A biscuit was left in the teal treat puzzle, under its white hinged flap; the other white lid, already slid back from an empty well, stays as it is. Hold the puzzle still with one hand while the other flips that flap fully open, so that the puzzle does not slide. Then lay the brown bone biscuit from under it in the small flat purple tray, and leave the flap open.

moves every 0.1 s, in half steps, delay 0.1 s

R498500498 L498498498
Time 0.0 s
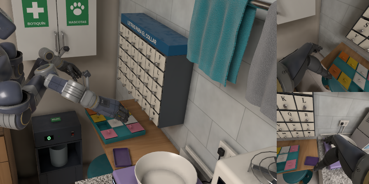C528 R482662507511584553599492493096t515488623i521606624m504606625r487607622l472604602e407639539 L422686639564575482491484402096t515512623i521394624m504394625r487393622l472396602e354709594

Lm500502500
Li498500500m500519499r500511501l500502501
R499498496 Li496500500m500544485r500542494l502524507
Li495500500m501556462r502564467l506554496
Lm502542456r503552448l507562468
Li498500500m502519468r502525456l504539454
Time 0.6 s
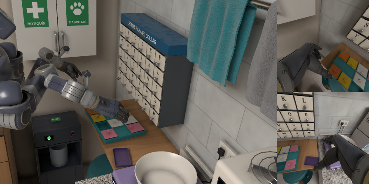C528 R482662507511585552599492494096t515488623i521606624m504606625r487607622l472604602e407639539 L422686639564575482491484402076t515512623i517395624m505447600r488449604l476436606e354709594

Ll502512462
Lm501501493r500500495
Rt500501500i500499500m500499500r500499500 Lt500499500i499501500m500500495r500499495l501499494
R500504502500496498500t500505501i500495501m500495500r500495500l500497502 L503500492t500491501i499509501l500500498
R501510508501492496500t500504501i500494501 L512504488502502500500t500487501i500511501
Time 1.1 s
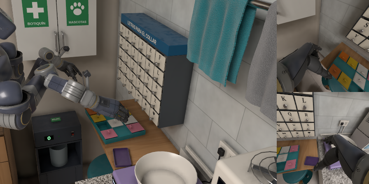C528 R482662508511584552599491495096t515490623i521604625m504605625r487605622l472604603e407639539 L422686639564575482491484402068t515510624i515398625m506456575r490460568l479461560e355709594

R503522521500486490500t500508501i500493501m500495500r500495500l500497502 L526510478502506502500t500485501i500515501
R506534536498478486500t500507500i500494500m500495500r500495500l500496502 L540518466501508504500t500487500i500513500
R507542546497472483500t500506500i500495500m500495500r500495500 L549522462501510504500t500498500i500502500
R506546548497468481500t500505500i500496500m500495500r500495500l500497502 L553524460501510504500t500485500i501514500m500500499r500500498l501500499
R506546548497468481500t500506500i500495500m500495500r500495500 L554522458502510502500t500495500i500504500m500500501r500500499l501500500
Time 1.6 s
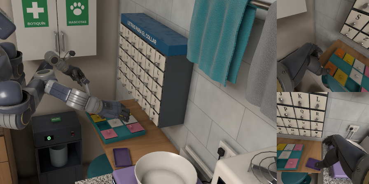C528 R484672518510584553596478517081t515499624i521594625m504597625r488597622l472598606e404647540 L433691631559578478484485402044t515494624i515414625m506456574r490460566l479461560e358710592

R506544548497470481500t500506500i500495500m500495500r500495500l501498501e490538496 L554522458502510502500t501484499i501515499m500500499r500500499l500500499
R506544548499470480500t500506500i500496500m500495500r500495500l501495502e492532497 L554522458503510505500t500501500i500498500m500500501r500500501l500500501
R506546548499470480500t500505500i500495500m500495500r500495500l500495502 L552524458503510505500
R506546548497468481500t500505500i500495500m500495500r500495500 L553524460501510504500i499494500
R506544548497468481500t500505500i500495500m500495500r500495500l500496501 L553524460501510504500
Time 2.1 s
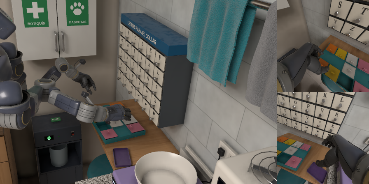C528 R486684532509584554581463544065t515508624i521586625m504589625r488589622l472592608e403658538 L448698620554580474475486404035t515487625i515419625m506456575r490460567l479461560e362710591

R506544548497470481500t500505500i500495500m500495500r500495500l500493501 L554522458502510502500e516494511
R506546548497470481500t500504500i500495500m500495500r500495500 L552522458502510502500t500501500
R506544548499470482500t500504500i500495500m500495500r500495500l500494500e512532488 L551522460503510505500
R506544548499470482500t500504500i500495500m500495500r500495500l500495500e514530486 L553522460503510505500
R508544548497470481500i500495500m500495500r500495500l500495500e517532485 L553522460502510502500
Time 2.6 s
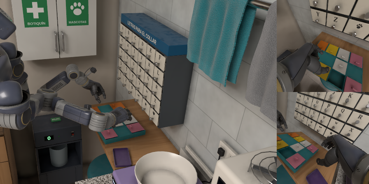C528 R488697546508584554557452566051t515514624i521579625m504581625r488581622l473582609e405668535 L463705609548583471467487407036t515489625i515418625m506456575r490460567l479461560e368708594

R506546548497468481500t500504500i500495500m500495500r500495500l500495500e519532485 L549524460502510502500
R506544548499468482500t500504500i500495500m500495500r500495500l500495500 L545524463501510504500
R506544550499470480500t500504500i500495500m500495500r500495500l500495500 L542524464501508504500
R508548552497470479500t500504500i500495500m500495500r500495500l500495500 L540526468502506502500
R508550552497470481500t500504500i500495500m500495500r500495500l500495500 L537530470502506500500
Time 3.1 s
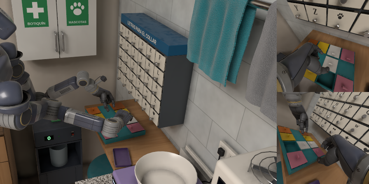C528 R490710561508584554526446580038t515519624i521571625m504574625r488574622l472575609e410677530 L476712599542585468459486410037t515489625i515418625m506456575r490460567l479461560e375706595

R508550552497472483500t500504500i500495500m500495500r500495500l500495500 L533530473500506502500
R506550550499474484500t500504500i500495500m500495500r500495500l500495500e535510484 L528530476500506502500
R505544543500480486500t500504500i500495500m500495500r500495500l500495500 L523526482502504500500
R504534535500486490500t500504500i500495500m500495500r500495500l500495500 L517522485502504500500
R502524523499490494500t500504500i500494500m500495500r500495500l500495500 L512516488
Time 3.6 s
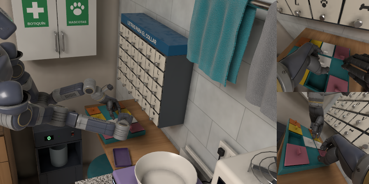C528 R492723574507584554500446584025t515525624i521564626m504566625r488566622l472567609e418680525 L483720594539586467455486412037t515489625i515418625m506456575r490460567l479461560e379705594

R500514512499494496500t500504500i500494500m500495500r500495500l500495500 L508508491
R499506506t500505500i500494500m500495500r500495500l500495500 L503504494
Rt500505500i500494500m500495500r500495500l500495500
Rt500505500i500494500m500495500r500495500l500495500
R498498498t500505500i500494500m500495500r500495500l501494500
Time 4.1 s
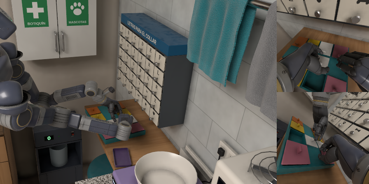C528 R493725576507584554497446584010t516532624i521555626m504558625r488558622l472559609e420681524 L485722593539586467455486412037t515489625i515418625m506456575r490460567l479461560e379705594

Rt499505500m500495500r500495500l501494500
Rt499505500m500495500r500495500
Rt500505500m500495500r500496500
R498496498t500505500l500499500 L497496495
Rt500505500
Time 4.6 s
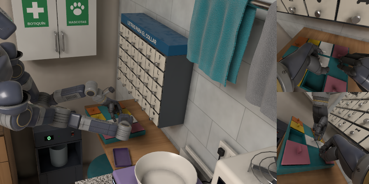C528 R493725576507584554497446584000t515539625i521551626m504551626r488552622l473553609e420681524 L485722593539586467455486412037t515489625i515418625m506456575r490460567l479461560e379705594

Rt501506498i500496499m500498499
Rt502517493i499491496m500496497
Ri499490496m500496498
Rt502513496i499492497
R497504495t501502499i500496498m500500501
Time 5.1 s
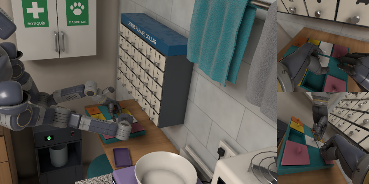C528 R493725576507584554497446584000t514543623i521551626m504549625r488551622l473553609e420681525 L484722593539586467455486412037t515489625i515418625m506456575r490460567l479461560e379705594

R497512495t501501500i500497499
R496520497i500498499 L500502500
R498526498t500502499m500500499 L500508500
R498526498 L502516500
R498520498500498498500 L504524501
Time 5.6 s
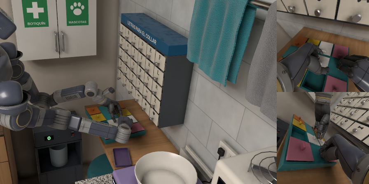C528 R493730576507584554497446584000t515543623i521552626m504550625r488551622l473553609e420683523 L485724593539586467455486412037t515489625i515418625m506456575r490460567l479461560e379706593

R496520499t502515493i499489495m500495497 L506524501e499498504
R498520500t504528484i498480490m501490495 L510516504502502498500
R498520502t506533478i498475487m501488494 L509504508509506493500
Rt506529481i497474487m502488494r500496500l500496500 L505492505519512485500
Rt506525486i498477489m502490496 L502488502524516480500
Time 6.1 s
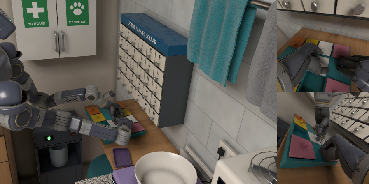C528 R492731576507583555496445584000t513550620i521551625m502549624r488550622l472552609e421683522 L487727594543586471450495413036t515489625i515419625m506456575r490460567l479461560e377706593

R500514498498500502500t506519490i498480491m503492497 L502488502526516478500
Rt505515493i498483493m502493498 L503488505524516478500i501498501
Rt503511496i498485494m500494498 L503488505524516478500
R496516497t503506498i498489495m500496498 L505488507524516478500
Rt502501500i498492497m501498499 L509492510522518477500i500498500
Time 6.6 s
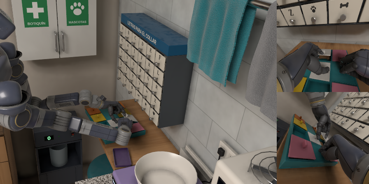C528 R492731576507583555496445584000t513549621i522550626m503550625r488547622l473549609e421683522 L488723596557581483440526425036t515489625i516418626m506456575r490460567l479461560e367711588

Rt502499501i498493498m501498500 L510494514520520477500
L510494514520522479500i500497500
L512494514520522479500e484492526
L515496517520522479500i499496500
Ri499491497 L519498519520522479500
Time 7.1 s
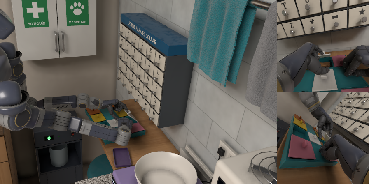C528 R493731576507583555496445583000t514549621i522552626m504550625r488547622l473549609e421683522 L491720600569570485435553446037t515489625i516418626m506456575r490460567l479461560e362710591

L519498519517520481500i499497499
L521500520517518483500
L523498518519514483500i499500500
L524498514517508483500i499501500
L526496512517504485500i500502500
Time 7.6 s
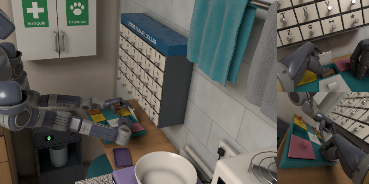C528 R493731576507583555496445583000t514549621i522551626m504550625r488547622l473549609e421683522 L498719605579560485439572466038t515489625i514415625m506456575r490460567l479461560e365706599

L526498512514502488500i501502500
L526498514514500490500
L526498512512498492500i500501500
L529496511509494493500i500501500
L529496511509492495500
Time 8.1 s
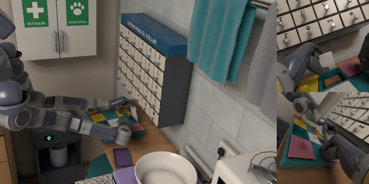C528 R493731576507583555496445583000t514549621i522551626m504550625r488547622l473549609e421683522 L505718609584554493446581475037t515489625i515417625m506456575r490460567l479461560e373706596

L527496509509492497500
L525494508507492497500
L521494508505494497500
L515496507504496499500
L508498503
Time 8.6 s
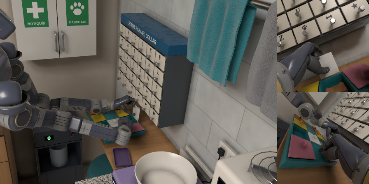C528 R493731576507583555496445583000t514549621i522551626m504550625r488547622l473549609e421683522 L512717612585552501450583477037t515489625i515418625m506456575r490460567l479461560e380706592

L504498501500498500500
L504500503
L498502498
L487500492
L476500486502500500500
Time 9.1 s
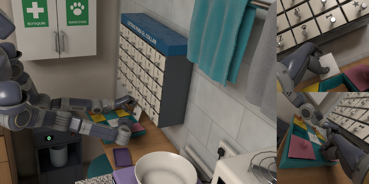C528 R493731576507583555496445583000t514549621i522551626m504550625r488547622l473549609e421683522 L511717611585552502450583476037t515489625i515418625m506456575r490460567l479461560e379707591

L464502482504500503500
L465504480506504511500
L474506484512506524500
L484508487515508531500
L488512488515508533500
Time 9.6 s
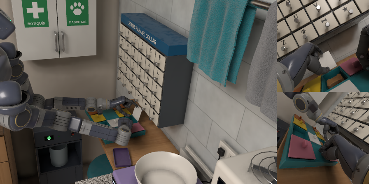C528 R493731576507583555496445583000t514549621i522551626m504550625r488547622l473549609e421683522 L503719607577564504437576485037t515489625i515418625m506456575r490460567l479461560e370706597

L488516490515508533500
L489514490514508535500
L491512490514508535500
L495512491515510533500
L497512491515510533500
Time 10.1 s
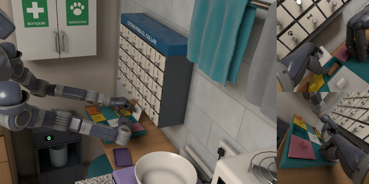C528 R493731576507583555496445583000t514549621i522551626m504550625r488547622l473549609e421683522 L500723605554584509416554500037t515489625i515418625m506456575r490460567l479461560e374689617

L499510494514508535500
L503510494514508535500
L505510495517508533500
L507510497517508533500
L507508497515508533500
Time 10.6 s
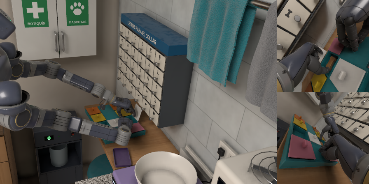C528 R493731576507583555496445583000t514549621i522551626m504550625r488547622l473549609e421683522 L499727605526594520404524513037t515489625i515418625m506456575r490460567l479461560e390664625

L507506497513508529500
L505506497510506524500
L505506497507504519500
L503504496504502513500
L500502498503502507500
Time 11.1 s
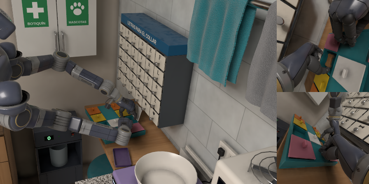C528 R493731576507583555496445583000t514549621i522551626m504550625r488547622l473549609e421683522 L500729605508596528402502519037t515489625i515418625m506456575r490460567l479461560e401654621

hold
hold
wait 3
L502502500
hold
hold
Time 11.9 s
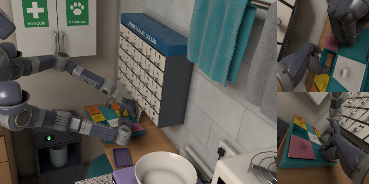C528 R493731576507583555496445583000t514549621i522551626m504550625r488547622l473549609e421683522 L500729605507596528402501520037t515489625i515418625m506456575r490460567l479461560e402654621

hold
L500508500t500497500i500503500
L502516500500498500500t500491499i500509499m500500499r500500499l500500499
L504522501t500498500i500503500
L504522501498498500500t500490499i501511499
L502520498t500502500i500497501
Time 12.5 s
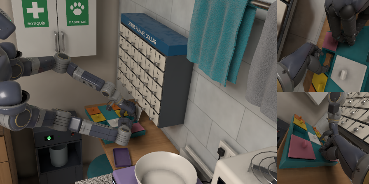C528 R493731576507583555496445583000t514549621i522551626m504550625r488547622l473549609e421683522 L500733605507596528402501519029t515484624i515423625m506456574r490460566l478461559e402656620

L500516498
L500512500
L500510500
hold
hold
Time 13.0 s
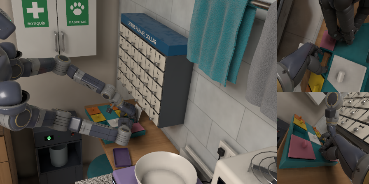C528 R493731576507583555496445583000t514549621i522551626m504550625r488547622l473549609e421683522 L501736605506596528402501518031t514485624i515421626m506456574r490460566l478461559e403658619

Lt501502501
hold
Lt501496501i500504500
Lt501494500i500505500
L498502500500500500500i500506500
Lt501494500i500506500
Lt501494500i500506500
Li500506500
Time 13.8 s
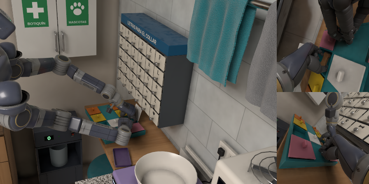C528 R493731576507583555496445583000t514549621i522551626m504550625r488547622l473549609e421683522 L501736605506596528402501518024t514481625i515428626m506457574r490460566l478461559e403658619

Lt501493499i500507499
Li500505499
Lt502489498i501508498m500500498r500500498l501500499
Lt503485497i502513497m500500497r500500497l501500497
Lm500500497
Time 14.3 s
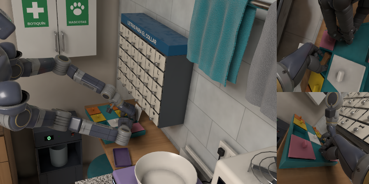C528 R493731576507583555496445583000t514549621i522551626m504550625r488547622l473549609e421683522 L501736605506596528402501518020t514479625i515431626m506457573r490460565l479461559e403658619

Lt502485497i501514497m500500497r500500497
Lm500500497r500500497l501499498
Lm500500497l501499498
Lt502489498i501509498m500500497r500500497l500499498
Rt502498501i498492497 Lt502493499i501506499m500500497l500500498
Rt501488503i500503500m500507501r498510502l497509502 L500500500r500499498l500499498
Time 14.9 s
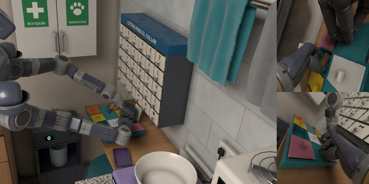C528 R493731576507583555496445583000t514549621i522551626m504550625r488547622l473549609e421683522 L501736605506596528402501518019t513478625i515432626m506456567r490460560l479460554e403658619

R496514497t501470504i501521502m499525502r498525502l496527503 L500498500m500499499
R496496497t502460504i502533501m499537501r498539500l498536500 L500492498r500498499
R499472494500502500500t503456504i501533499m500530499r500531499l502528498e496488512 L500486498
R498448475500512500500t502452501i498520498m501517498r502517498l502516497e476484520 L498480498l500500501
R499428459500522500500t501458497i497510497r502507498l503507498e457484525 L495476495
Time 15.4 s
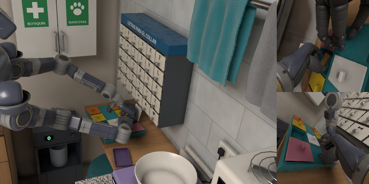C528 R493727576508583555498445583048t516522625i524583627m503586626r486585623l470585610e418681525 L501734605506596527402501518020t514478625i515431626m506456565r490458558l479459553e402657620

R496414449502530500500t500479496l502505499e451482526 L486468486500500498500
R497412443502534500500t500502500l502503499e451478526 L477462478503500496500e488476512
R496412439502536500500t501512503r500501500e454474523 L471460467503500494500e485478516
R494414436502536500500e458472521 L471464455504502490500e484490513
R493416432502536500500t499507501l500501500e463470518 L478476436503506482500
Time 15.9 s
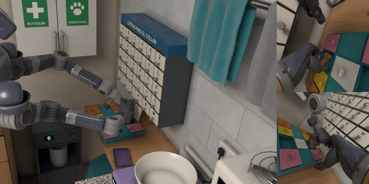C528 R493704561524582551523444580074t517500624i521589625m504589625r487590621l473591609e404675532 L496725600510595529402504519020t514478625i515431626m506456565r490458558l478459553e398652624

R491418430502534500500e467470517 L487486417502510474500
R488420427502534502500e471468515 L491490405503510470500
R486422427502534502500e473468514 L492492401503510470500t500492498i501508498
R488422427500532500500e482466513 L494492402502510474500i501507498
R488424427500532500500e486464512 L496494402501512480500
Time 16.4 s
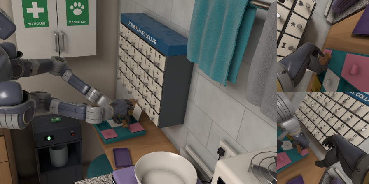C528 R491682541538582542548443567069t515505625i521589625m504589625r487590621l473590609e395666536 L494722577535589529408527527020t514478624i515431626m506456565r490458558l478459553e396667621

R489430433502530500500e490464511 L498498402502512490500t501492499
R491440444502526500500e492468509 L500502403502512500500
R493460458500518500500 L502506403502512512500
R494476475500510500500 L502508405500510522500
R498488488 L503512409500510526500
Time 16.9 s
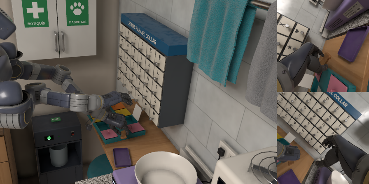C528 R488667527547582533562443554069t515505625i521589625m504589625r487590621l473590609e393659538 L494722551538589526411527537020t514478624i515431625m506455565r490458558l478459553e408669609

L502516417502510527500
R498500498500500500500 L501522433502506525500e550476443
L498526449500502522500e536486451
L498524465499500516500
L498520475500500512500
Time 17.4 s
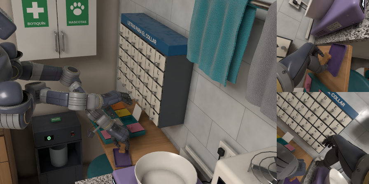C528 R489666525547582532563443553069t515505625i521589625m504589625r487590621l473590609e393659538 L494728532518595525409506542020t514478624i515431625m506455565r490458558l478459553e420665595

L498514486501500508500
L497508491
R498498500 L497504495500500502500
hold
hold
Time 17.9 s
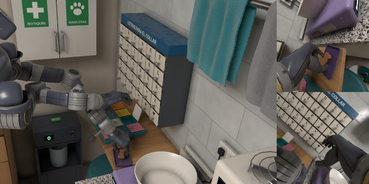C528 R489666526547582533562443553069t515505625i521589625m504589625r487590621l473590609e393659538 L493731529512596525409501542020t514478624i515431625m506455565r490458558l478459553e421666592

hold
hold
L498498500
L498496500
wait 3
L498508500
L500518502
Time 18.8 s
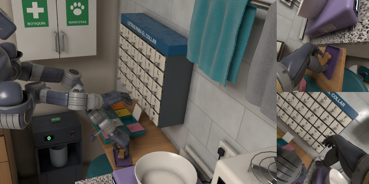C528 R489666526547582533562443553069t515505625i521589625m504589625r487590621l473590609e393659538 L494731529512596525409501542020t514478624i515431625m506455565r490458558l478459553e421666592

L500520502
L498518500
L498514498
L498508500
hold
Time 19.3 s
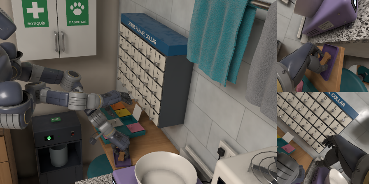C528 R489666526547582533562443553069t515505625i521589625m504589625r487590621l473590609e393659538 L494736529512596525409501542020t514478624i515431625m506455565r490458558l478459553e420668591

L498500500
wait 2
Lt501496500i500503500
Lt501500500i500501500
Lt500502500i500499500
Lt500503500i500497500
Lt500504500i500496500
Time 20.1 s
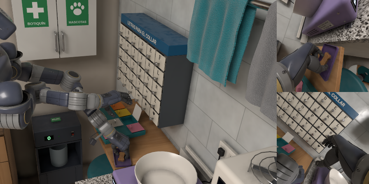C528 R489666526547582533562443553069t515505625i521589625m504589625r487590621l473590609e393659538 L494736530512596525409501542022t513480625i515430626m506455565r490458558l478459553e420668591

Li500496500
Lt500504500i500497500
Li500497500
hold
Lt501501500
L498494500
L498486500
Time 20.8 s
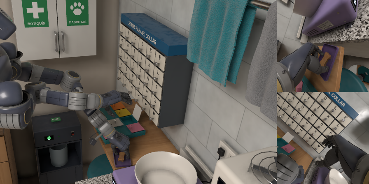C528 R489666526547582533562443553069t515505625i521589625m504589625r487590621l473590609e393659538 L494736530512596525409501542030t514485625i515425626m506455566r490458558l478459553e420668591

L494474501500500498500t500499500m500501503r500500502l500500502e503484509
L488460500499500494500t501498500m500501505r500500503
L473454506501500484500m500500506r500500504
L452456510500500474500t501498500m500500505l500500502
L437460512497500467500m500500504
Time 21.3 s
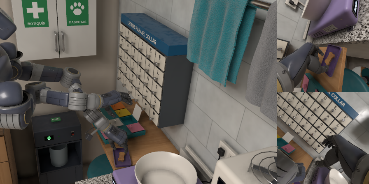C528 R489666526547582533562443553069t515505625i521589625m504589625r487590621l473590609e393659538 L488726531523594525410511542028t515483625i515424626m506456572r490458562l478459556e417667599

L435460514496500463500r500500502l500500502
L437462512498500465500e452526543
L446468509499500469500
L458476507498500475500r500501501l500501501
L471484503498500486500
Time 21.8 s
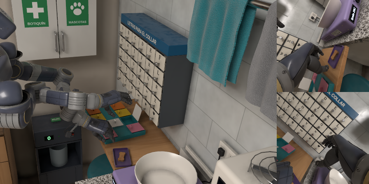C528 R488666526547582533562443553069t515505625i521589625m504589625r487590621l473590609e393659538 L474716534551583522418539541027t515482625i515424626m506457574r490458564l478459558e405674609

L484490501501500492500r500501501
Lr500501502l501501501
L498500500500500500500
hold
hold
